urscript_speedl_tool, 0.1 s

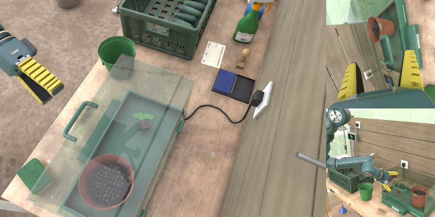R -239 464 269, 63 60 -49, -57 79 24, 92. Camera 733, 3 89 46, 100 -3 0

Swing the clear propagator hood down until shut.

halt
